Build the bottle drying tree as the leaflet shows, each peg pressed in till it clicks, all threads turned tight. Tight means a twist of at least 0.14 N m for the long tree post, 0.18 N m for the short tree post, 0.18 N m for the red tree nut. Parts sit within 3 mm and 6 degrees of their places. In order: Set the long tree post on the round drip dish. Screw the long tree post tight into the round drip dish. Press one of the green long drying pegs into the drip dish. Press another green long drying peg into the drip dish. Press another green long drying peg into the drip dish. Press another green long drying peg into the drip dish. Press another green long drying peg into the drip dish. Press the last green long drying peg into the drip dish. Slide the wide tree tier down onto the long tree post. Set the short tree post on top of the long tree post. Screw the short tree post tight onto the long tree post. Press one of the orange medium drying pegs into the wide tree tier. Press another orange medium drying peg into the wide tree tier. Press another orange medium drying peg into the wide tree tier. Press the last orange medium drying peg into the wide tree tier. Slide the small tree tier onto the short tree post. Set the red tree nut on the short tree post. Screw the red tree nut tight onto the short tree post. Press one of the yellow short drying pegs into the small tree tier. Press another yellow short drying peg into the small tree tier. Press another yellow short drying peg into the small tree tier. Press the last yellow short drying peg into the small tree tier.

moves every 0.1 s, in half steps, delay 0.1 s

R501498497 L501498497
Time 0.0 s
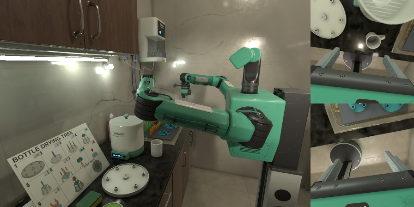C513 R562580577500600500534500594110e647540612 L494576495500600500534500594110e499536402

L502500496
Re497494499 L502500496e498500501
R502498496e498488501 Le498494501
Re498484501 Le497490502
R502500496e499480503 Le496490500
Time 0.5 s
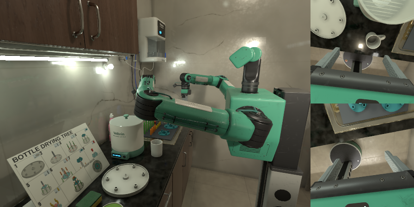C513 R562580577501600500534500594110e647538612 L494576494500600500534500594110e498534401

Re499478503 Le496488500
Re498474501 Le496484500
Re498472501 Le496484500
Re498470501 Le496482500
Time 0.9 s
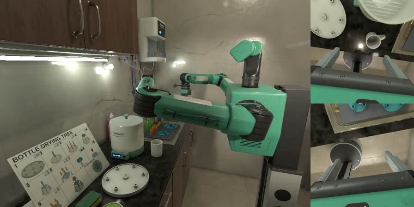C513 R562580577501600500534500594110e648533612 L493576494500600500534500594110e497531401

Re497470502 Le496482500
Re497466502 Le496482500
Re497466502 Le497482502
Re497470502 Le497484502
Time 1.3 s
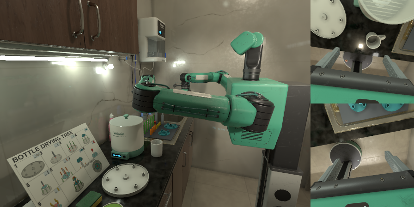C513 R562580577501600500534499594110e648526613 L494576495500600500534500594110e497526401

R501498497e496474500 Le498486501
R501496497e496478500 Le499488503
R501494497e496484500 Le499492503
Re496488500 L502494496e498492504
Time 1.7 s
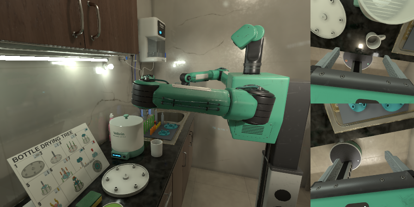C513 R562580577501600500534500594110e648522613 L493576495500600500534500594110e496523400

hold
L501498497
hold
hold
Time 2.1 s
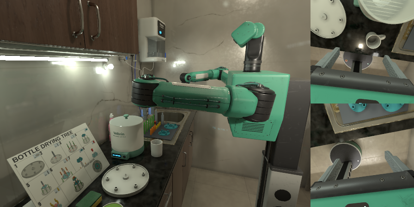C513 R562580577501600500534499594110e648521613 L494576494500600500534500594110e496523400

hold
B501498499
B503493496
B507484491
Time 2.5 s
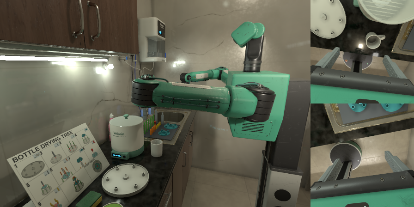C513 R563580577501600501534499594110e649521614 L494576496500600501535500594110e496523402

B511475486
B515466482
B518458477
B521451473
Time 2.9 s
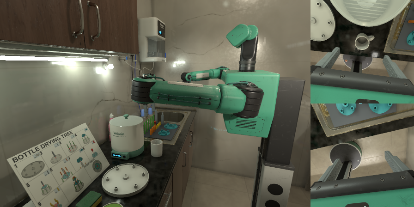C513 R569580596501600501539499592110e656521628 L495576519500600501540499592110e493523425

B523446471
B524442469
R503498498 B525439466
B526437465
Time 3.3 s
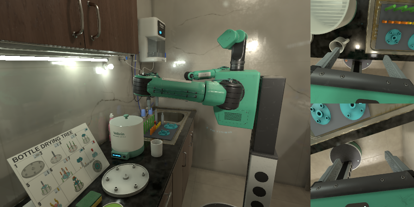C513 R582580629501600500548499588110e673521652 L502576558500600500548500588110e490523465

B526437465
B526438466
B525441467
B524444470
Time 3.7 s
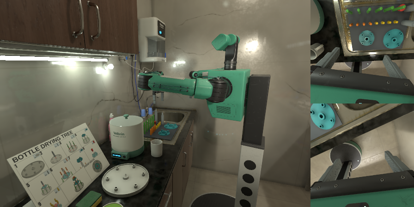C513 R600580663501600500557500582110e692521676 L513576601500600500557500582110e492523509

B521449472
B519456476
B516464479
B513471484
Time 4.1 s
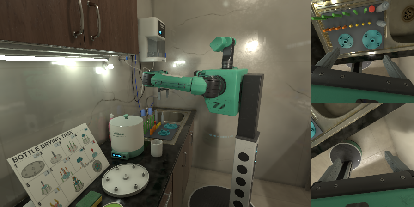C513 R616580686500600500563500578110e708521693 L524576631500600500563500578110e495523540

B509480489
B505489494
hold
hold
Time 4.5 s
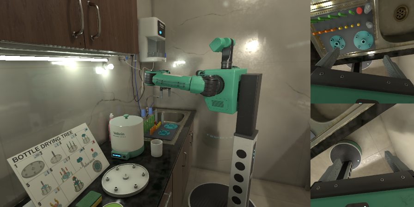C513 R620580693501600500564500576110e713521697 L527576640500600500565500576110e497523550

hold
hold
hold
hold
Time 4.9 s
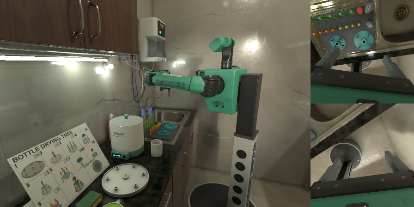C513 R620580692501600500564499576110e713521697 L527576639500600500565500576110e497523550

hold
hold
L489510504500498500460
R501498497 L478524518500496500460
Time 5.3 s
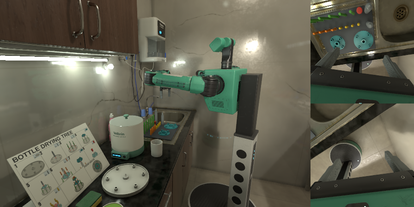C513 R620580692501600500564499576110e713521697 L526577640500600500564500577109e497523550

L465542530500494500460
L453554539500494500460
L441564546500494500476
L439568550e520538542
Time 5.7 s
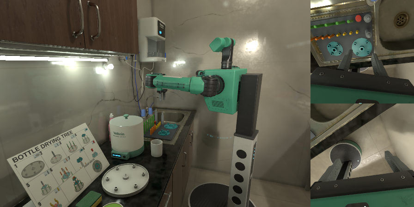C513 R620580693501600500564499576110e713521697 L516588649500600499561500579045e499530556

L442564548503496501500e522534545
L450554541501494502500
L463538529501494502500
L477526516503494501500
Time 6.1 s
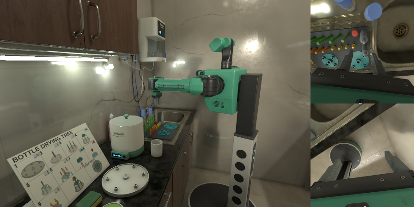C513 R620580693501600500564500577110e713521697 L506601658500600499558500582045e504537565

L488512507
hold
L501496497500500500500
hold
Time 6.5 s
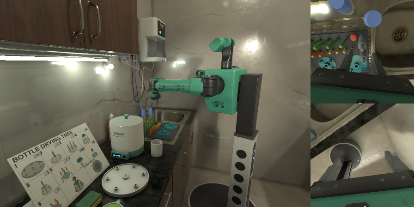C513 R620580692501600500564499577110e713521697 L504602659500600500556500583045e505538566

L501498497
hold
hold
L501496495
hold
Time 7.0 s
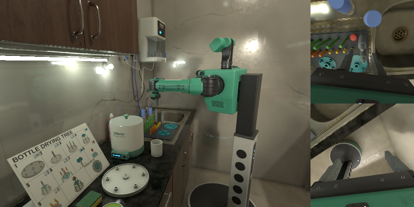C513 R620580692501600500564500577110e713521697 L504602660500600500556500583045e505538565

L501496495
hold
hold
hold
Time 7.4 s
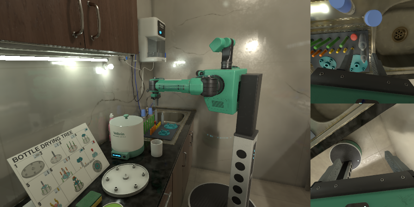C513 R620580692501600500564499577110e713521697 L504602659500600500556500583045e504538565

L501518497
L499538498
L499554498
L499560498501500502500e510532513
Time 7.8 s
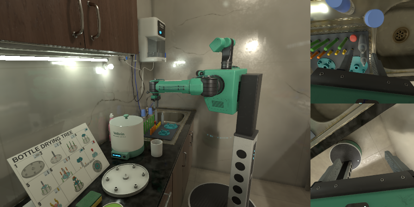C513 R620580692501600500564500577110e713521697 L504609659500600500556500583045e505542566

L501564497e511530510
L501562497e511532507
L501552497
L499538498
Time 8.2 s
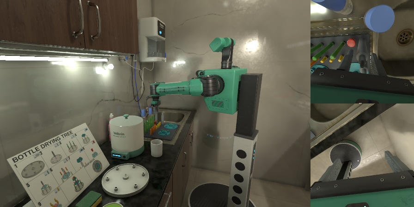C513 R620580692501600500564499577110e713521697 L504623660500600500556500583045e507548567

L501520497
hold
hold
L499496498500500500460
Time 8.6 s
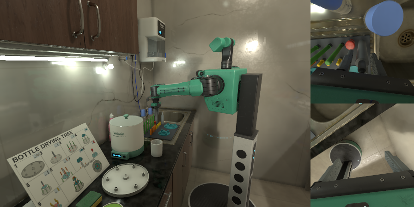C513 R620580692501600500564499577110e713521697 L504626660500600500556500583045e507550567

L499496498500500500460
L501498497500500500461
hold
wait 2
L500472496502484499500
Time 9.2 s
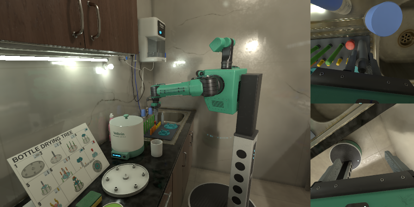C513 R620580692501600500564499577110e713521697 L504626660499600500556500583027e507550568

L500444496502468499500
L501422495500464500500
L503414489500464500500e490452494
L504402475500462500500
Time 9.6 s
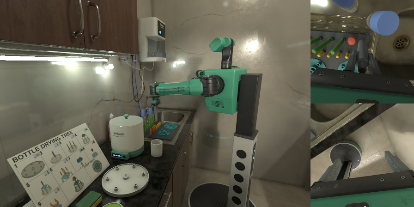C513 R620580692501600500564499577110e713521697 L504614659500600501537499593027e505542565

L506396455500462500500
L510406427500462500500
L513426404499464498500e462460420
L515452389499464498500e463468406
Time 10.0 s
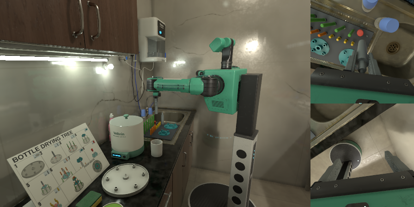C513 R620580693501600500564500577110e713521697 L505593648499600501509499600027e497532551

L516476379499462498500
L517492376499462498500
L517496376499464498500
L519500375499464498500
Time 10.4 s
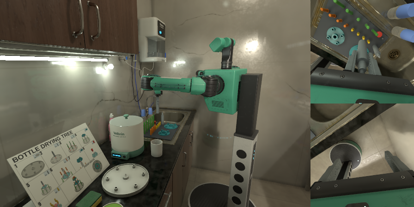C513 R620580692501600500564500577110e713521697 L509588623499600501481498598027e490529527

L517500376499462498500e492496393
L517500388499462498500
L515500403500462500500
L511502428500464500500
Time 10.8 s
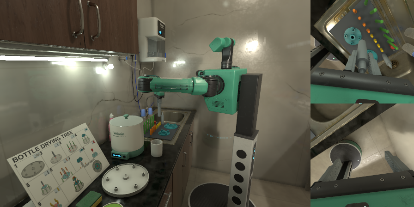C513 R620580692501600500564500577110e713521697 L512588598499600502455498589027e489529505

L506500452499466498500
L505500476499478498500
L502500492
hold
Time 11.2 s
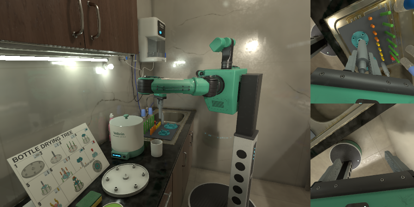C513 R620580692501600500564499577110e713521697 L513589590500600501438499578027e490529498

hold
hold
hold
B500500503
B500500513
